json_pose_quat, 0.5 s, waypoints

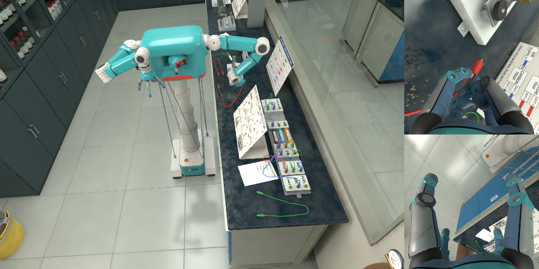R 401 -120 1290, 0 0 -100, 0 100 0, 126, tips 0 -73 123, 72 0 123, 0 72 123, -72 0 123. L -27 480 929, -53 38 -76, -84 -19 50, 0, tips 0 -18 96, 8 0 124, 0 17 68, -8 0 124. Base. Camera 1650 225 2226, -67 -4 -74, 3 100 -8
{"right": {"position": [0.401, -0.120, 1.290], "rotation": [0.001, 0.000, -1.000, 0.000], "gripper": 0.126, "thumb": [0.000, -0.073, 0.123], "index": [0.072, 0.000, 0.123], "middle": [0.000, 0.072, 0.123], "ring": [-0.072, 0.000, 0.123]}, "left": {"position": [-0.027, 0.480, 0.929], "rotation": [0.043, 0.690, -0.634, -0.347], "gripper": 0.000, "thumb": [0.000, -0.018, 0.096], "index": [0.008, 0.000, 0.124], "middle": [0.000, 0.017, 0.068], "ring": [-0.008, 0.000, 0.124]}, "base": [0.000, 0.000, 0.000]}

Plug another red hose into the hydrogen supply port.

{"left": {"position": [0.056, 0.552, 0.957], "rotation": [-0.056, 0.687, -0.686, -0.234], "thumb": [0.000, -0.023, 0.085], "index": [-0.004, 0.000, 0.118], "middle": [0.000, 0.018, 0.079], "ring": [0.002, 0.000, 0.119]}}
